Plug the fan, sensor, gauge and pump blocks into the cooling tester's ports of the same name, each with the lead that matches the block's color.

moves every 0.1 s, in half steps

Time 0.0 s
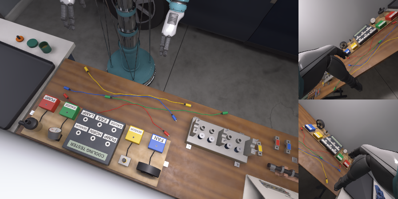C567 R433637396500600500474500403096t515488623i521606624m504606625e371598444 L521659385500600500526500597096t515512623i521394624m504394625e570638461

hold
B502503500
B506509498
B512518496
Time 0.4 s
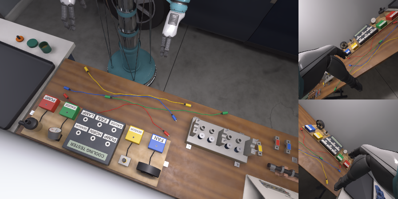C567 R434637395500600500474500403096t515488623i521606624m504606625e372598443 L522659384500600500526500597096t515512623i521394624m504394625e571638459

B518527495
B523535494
B528541492
B532546491
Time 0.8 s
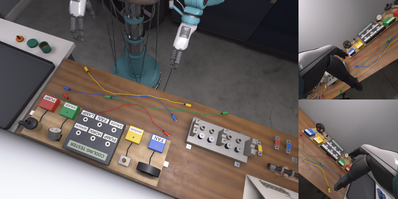C567 R444637382500600500472500404096t515488623i521606624m504606625e382598432 L532659369500600500528500596096t515512623i521394624m504394625e582638444

B534550490
B536553490
B536554490
B536553490
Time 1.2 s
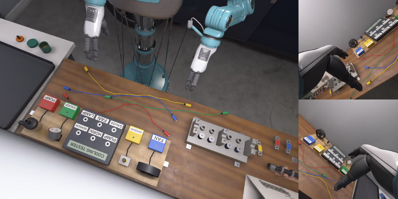C567 R461637358500600500469500405096t515488623i521606624m504606625e399598413 L548660342500600500531500595096t515512623i521394624m504394625e599638419

B535550490
B532547490
B528542491
B524536493
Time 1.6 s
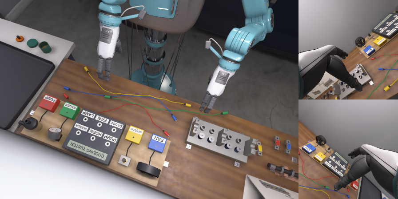C567 R473637339500600500466500406096t515488623i521606624m504606625e413598396 L560660321500600500534500594096t515512623i521394624m504394625e613638396

B520529495
B514521496
B508512498
hold
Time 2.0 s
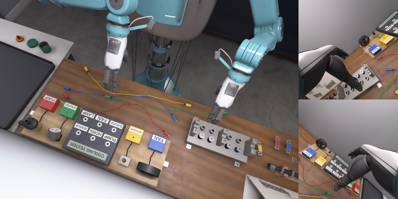C567 R477637332500600500465500406096t515488623i521606624m504606625e420598387 L564660313500600500535500594096t515512623i521394624m504394625e620638385

hold
hold
hold
hold
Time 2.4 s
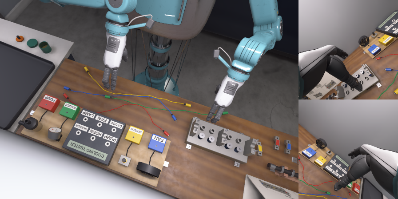C567 R477637333500600500465500406096t515488623i521606624m504606625e419598387 L564659314500600500535500594096t515512623i521394624m504394625e620638385

hold
hold
hold
R500502500
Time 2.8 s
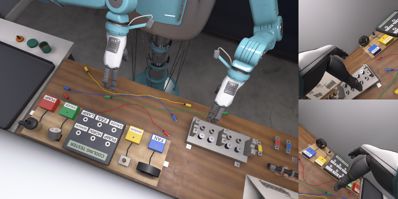C567 R477637333500600500465500406096t515488623i521606624m504606625e420598387 L564659314500600500535500594096t515512623i521394624m504394625e620638385

R502506499e506522501
R500510500e507534503 L500498500
R498516501e505538504 Le501512490
R500520500e504540502 Le502516487
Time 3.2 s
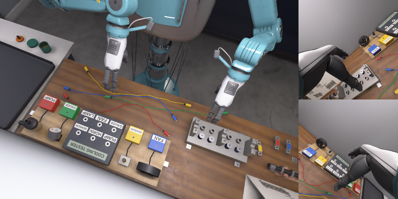C567 R477639333500600500465500406096t515488623i521606624m504606625e420603388 L564659314500600500535500594096t515512623i521394624m504394625e620639384

R500526500e506546501 Le502520485
R500528500e506550501 Le501522483
R500532500e507554500 Le500526481
R500536500e507556500 L500498500e500528477
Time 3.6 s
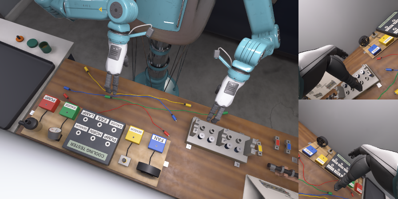C567 R477646333500600500465500406096t515488623i521606624m504606625e422614388 L564659314500600500535500594096t515512623i521394624m504394625e620644380

R500538500e507558500 Le500528474
R502540499e507560500 Le499528472
R502544499e507560500 Le498528471
R500544500e507560500 Le498528471
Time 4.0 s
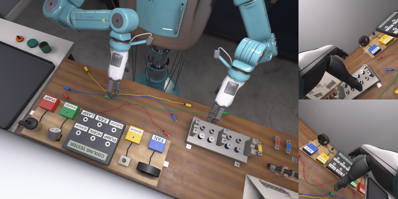C567 R477655333500600500465500406096t515488623i521606624m504606625e423627388 L564659314500600500535500594096t515512623i521394624m504394625e620650375

R498544501e506562501 Le498528471
R500544500e507562500 Le497528469
R500546500e507562500 Le496526467
R500544500e507560500 Le496526467
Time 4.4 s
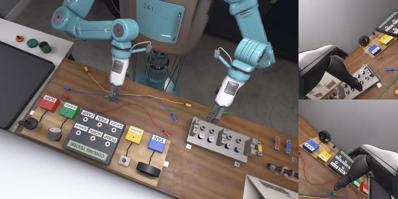C567 R477665333500600500465500406096t515488623i521606624m504606625e425640388 L564659314500600500535500594096t515512623i521394624m504394625e619656368

R500542500e506558499 Le495524465
R500540500e508558497 Le495524465
R500536500e510556496 Le495524465
R500534500e508554495 Le494522464
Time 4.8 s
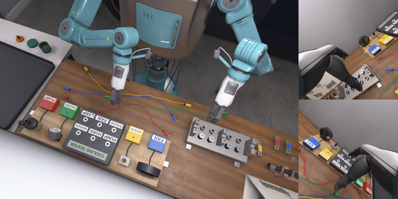C567 R477673333500600500465500406096t515488623i521606624m504606625e426652388 L564659314500600500535500594096t515512623i521394624m504394625e618661361

R500530500e510552494 L500502500e493520466
R500526500e510546496 Le495516473
R500520500e509538499 Le496510479
R500518500e510530501
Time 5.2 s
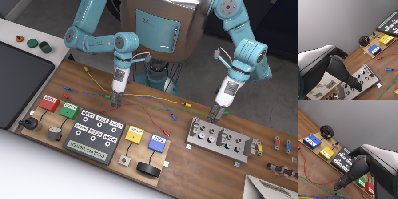C567 R477678333500600500465500406096t515488623i521606624m504606625e428662387 L564659314500600500535500594096t515512623i521394624m504394625e617665355

R500514500e511526503 L500502500
R500508500e511522503
Re508514502
hold
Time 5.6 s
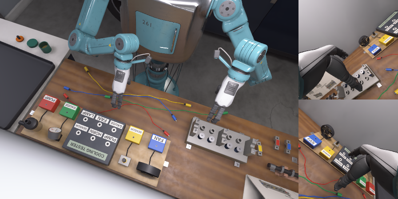C567 R477680333500600500465500406096t515488623i521606624m504606625e430667388 L564659314500600500535500594096t515512623i521394624m504394625e617666354

hold
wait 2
Ri499500500m500490500
Ri497500500m500466493
Ri495500500m501445471
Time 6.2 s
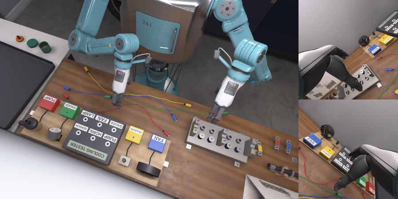C567 R477680333500600500465500406092t515488623i519606624m504583622e430667388 L564659314500600500535500594096t515512623i521394624m504394625e617666354

Ri495500500m502450457
Rm502472461
hold
Rm500497491
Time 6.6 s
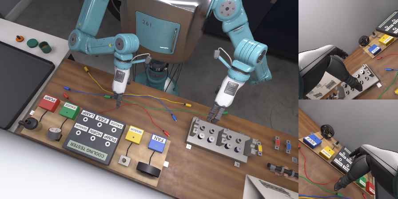C567 R477680333500600500465500406072t515488623i515605624m506544580e430667388 L564659314500600500535500594096t515512623i521394624m504394625e617666354

Rm500500494
hold
hold
Li499500500m500504500
